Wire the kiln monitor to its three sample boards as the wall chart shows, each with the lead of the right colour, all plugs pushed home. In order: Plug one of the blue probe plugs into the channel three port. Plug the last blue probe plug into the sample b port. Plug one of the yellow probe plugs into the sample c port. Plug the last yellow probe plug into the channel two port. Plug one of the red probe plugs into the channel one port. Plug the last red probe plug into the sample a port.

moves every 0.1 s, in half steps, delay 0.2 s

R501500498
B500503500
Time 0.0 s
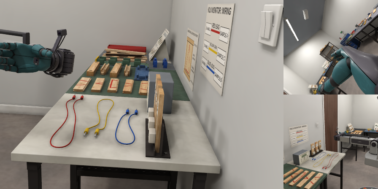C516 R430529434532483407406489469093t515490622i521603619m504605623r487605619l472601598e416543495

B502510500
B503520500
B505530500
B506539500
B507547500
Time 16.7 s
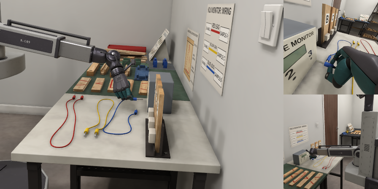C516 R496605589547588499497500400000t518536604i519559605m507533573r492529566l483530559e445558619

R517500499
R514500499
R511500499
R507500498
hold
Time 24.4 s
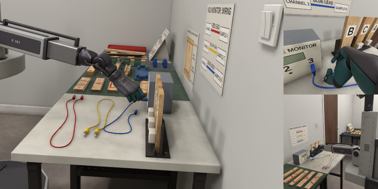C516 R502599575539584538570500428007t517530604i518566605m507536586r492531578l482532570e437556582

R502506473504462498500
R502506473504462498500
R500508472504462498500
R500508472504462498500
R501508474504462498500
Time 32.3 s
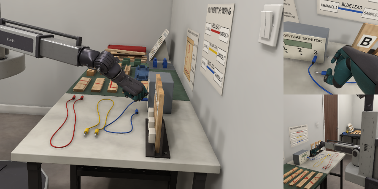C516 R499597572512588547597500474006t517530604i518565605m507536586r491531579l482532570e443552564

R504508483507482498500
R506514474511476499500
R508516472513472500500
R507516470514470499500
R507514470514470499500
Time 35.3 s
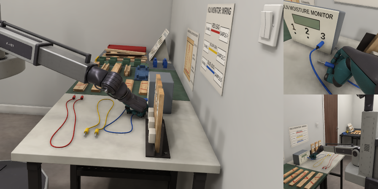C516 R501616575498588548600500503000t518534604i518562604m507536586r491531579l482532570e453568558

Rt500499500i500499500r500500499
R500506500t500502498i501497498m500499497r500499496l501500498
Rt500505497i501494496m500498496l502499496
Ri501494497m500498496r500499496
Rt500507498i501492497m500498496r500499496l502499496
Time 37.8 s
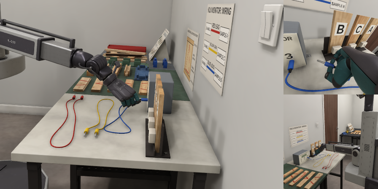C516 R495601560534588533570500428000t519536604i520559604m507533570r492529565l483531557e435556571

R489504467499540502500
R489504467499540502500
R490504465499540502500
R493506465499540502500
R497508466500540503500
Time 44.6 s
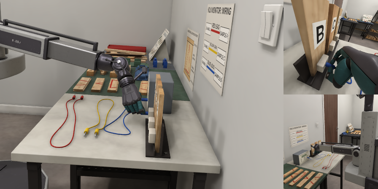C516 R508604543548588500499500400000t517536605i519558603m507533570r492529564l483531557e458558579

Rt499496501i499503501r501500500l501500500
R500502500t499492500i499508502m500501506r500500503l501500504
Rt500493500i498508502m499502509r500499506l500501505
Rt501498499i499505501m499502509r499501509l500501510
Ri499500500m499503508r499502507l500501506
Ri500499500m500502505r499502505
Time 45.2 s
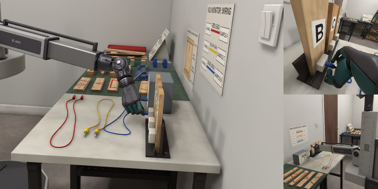C516 R508605543547588500499500400006t516528605i518566605m507533575r492529568l483531560e458559579

R498496499r500501503l500501502
R493486499500502500500i500499500m500501503r500501503l500501502
R483476499500506500500l500500505
R479474498500518500500l500500504
R474478496501528498500m500500502l500500502
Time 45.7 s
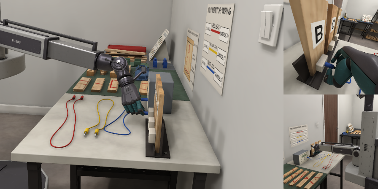C516 R507604543548588499498500400007t517529604i518567605m506536583r492531576l482532567e457558579

R471484494500536497500l500500501
R467488490498538499500
R465492489498540499500m500500502
R463496487498540499500m500500501
R463500487498542499500
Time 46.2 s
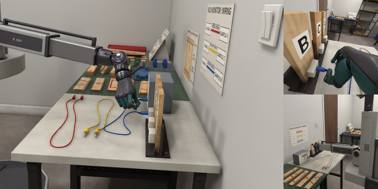C516 R500598541547587488474500403007t517529604i518566605m506536586r492531578l482532570e457553583

R465504486498542499500
R465506486498542499500
R463506485498540499500
R463506485498540499500
R465506486498540499500
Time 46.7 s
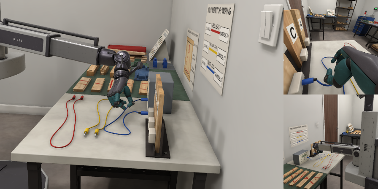C516 R490598537542586470441500419007t517529604i518566605m506536587r492531578l482532570e459554584

R465508486499542502500
R466508484499542502500
R466508484497540500500
R465508483498540499500
R465510483498540499500
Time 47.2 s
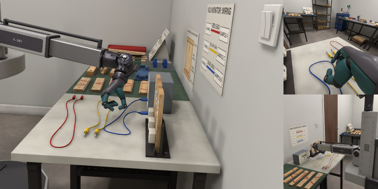C516 R480600534529585456416500445007t517529604i518566605m506536587r492531578l482532570e463556581

R466510484497542500500
R466508484499540502500
R466508484499540502500
R470506485499536502500
R478506489499528502500
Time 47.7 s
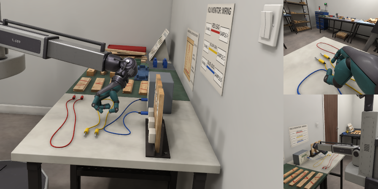C516 R470602529512584446402500478007t517529604i518566605m506536587r492531578l482532570e467558574

R487504494500516500500
hold
hold
R501502496
R500508484503500500500
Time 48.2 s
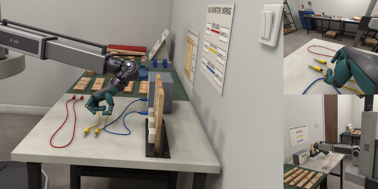C516 R464603527501583444400500499007t517529604i518566605m506536587r492531578l482532570e469559568

R502518470504500501500
R502528457507498501500
R503538450510498501500
R502542454508500499500
R502542467506500500500
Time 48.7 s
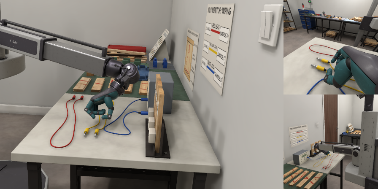C516 R464606522500585447400499498007t517529604i518566605m506536587r492531578l482532570e469562562

R500536482
R501524493
R501512498
hold
hold
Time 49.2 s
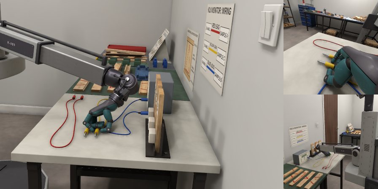C516 R465615515500587451400500498006t517529604i518565605m506536587r492531578l482532570e470569554

Rt500503500i500498500
Rt500505500i500496500
Ri500496500
Ri501495499
R500504497502500501500i501495499
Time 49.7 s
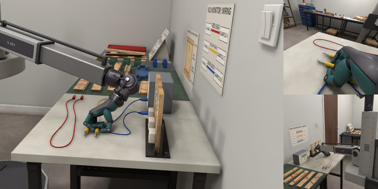C516 R465616515501587451400500498004t518530604i518562605m506536587r492531578l482532570e470569554

Rt500504500i501495499
Ri500499500
R498506499t500503498i501497498
Rt500507497i501493496m500499496r500499496l501500497
Rt500509495i502491494m500498496l502499496
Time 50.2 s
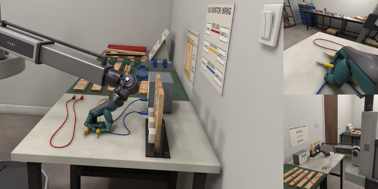C516 R465616515501587452400500498000t518533605i519558605m506536587r492531578l482532570e470569554

Rm500498496r500499496
Rm500498496r500499496l502499496
Rm500498496r500499496l501499496
R500506500t499508496i500491495m500499496r500499496l501499496
Rm500499496r500499496l501499496
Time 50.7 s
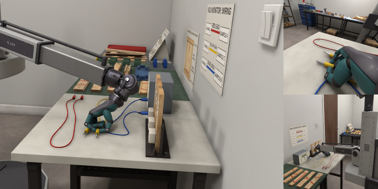C516 R465616515501587452400500498000t519535604i521558604m506534581r492530574l483531565e470569554

Rm500499496r500499496
Rm500499496r500499496l500500498
Rm500499496r500499496l500501499
hold
Rm500500497r500500496l500501499
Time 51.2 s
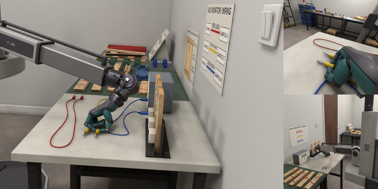C516 R465616515501587451400500498000t519535604i519558604m507532575r492529568l484530559e470569554

hold
R501498498
R500488500m500500498r500500497l501500499
R500478500500496500500
R500472500500484500500t500505497i502492496
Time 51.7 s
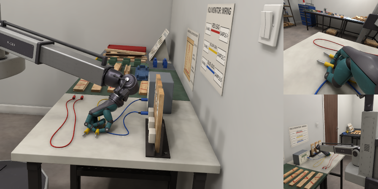C516 R465616514501588452400500498000t519535605i519558604m507532572r492528565l483531557e470569554

R500472500500474500500t500503497i501494497r499501499l500501501
R503472500500466500500m500501502l500501503
R507470501500464500500r499501500
R511470499500462500500m500501503r500501500l501500503
R516472500500462500500
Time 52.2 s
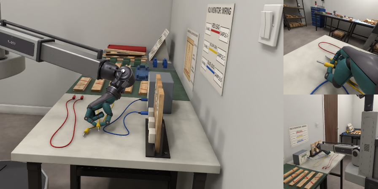C516 R465609515510588453402500478000t518535605i519558604m507532571r492529565l483531557e465563557

R520478498500462500500
R524482499500462500500t499503498
R527488499500462500500t499504497
R530492499500462500500t500505497i502492496m500500498r500500498l501500500
R530496499500462500500t500506496i502491495r500499497
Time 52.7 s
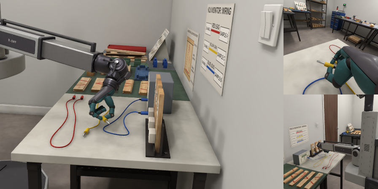C516 R471602515525588460416500446000t518535605i519558604m507533573r492530566l483531558e458557563

R530498499498462499500t500507496m500499498l500500499
R530500499498462499500i501490494m500499498
R531502497500462500500t500508495
R531504497500462500500
R531504497501462498500
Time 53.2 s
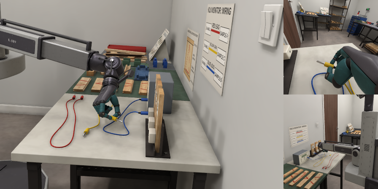C516 R479602515537588470439499421000t518535605i519558604m507532571r492529564l483531557e453556564

R530504499501462498500
R530504499500462500500
R531506497500462500500
R531508497500462500500
R529508496500462500500
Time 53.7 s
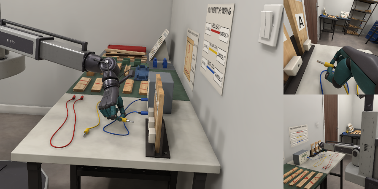C516 R488603515544588485469499405000t518535605i519558604m507532570r492529564l483531557e449557562

R528508498500464500500
R524508499501474498500
R518508500501482498500
Rt500507496i502491495
Rt500504497i502494496
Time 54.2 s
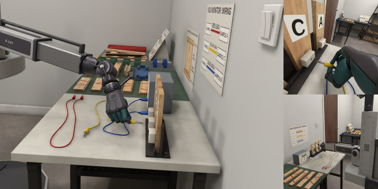C516 R495605515546589498497499400000t518535605i519558604m507532570r492529564l483531557e447558556

R501500498t500503498i501494497m500500501r499501499l501500501
Rm500501502r499501500l501500502
Rm500501503l501500503
Rt500503497
R504500501500502500500
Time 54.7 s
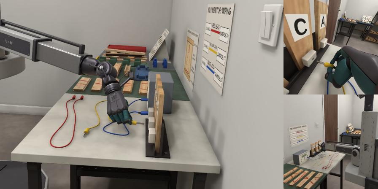C516 R495605515547588499500499400000t518535605i519558605m507533571r492529565l483531557e447559555

R510498501501506498500
R516498500501506496500m500500501r500500499l501500502
R518500500
R516502500
R514500499
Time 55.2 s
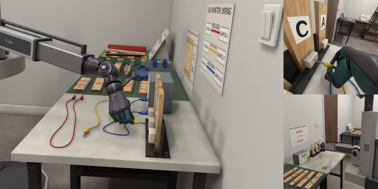C516 R498605515548588498496500400000t518535605i519558605m507533573r492529566l483531559e449559556

R511500499
hold
hold
hold
R506500500t499504497i501493496m500500501r499500500
R510500501t500507496i502490494r500500499
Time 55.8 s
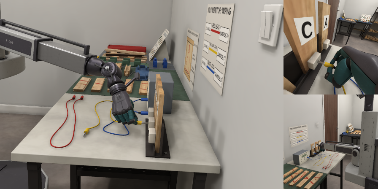C516 R500605515548587498496500400000t518535605i519558605m507533573r492529566l483531559e452559556

R513500500t500509494i502489492m500500499r500500498l501500500
R511500499m500500497r500500497l501500499
R508500499i501489493
R509500502t501512493i497489494r499500497l500500499
R510500503t502514491i497488492m500500499
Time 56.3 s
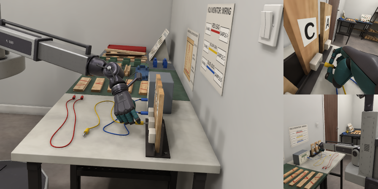C516 R502605515548587498496500400000t517535605i525556603m507533572r492529565l483531558e454559555

R510502501t503516489i499486490m500500499
R512502502t504517487i500484488
R513504500t505519486i502482486
R514504499t506520485i503481485l501500500
R516504500
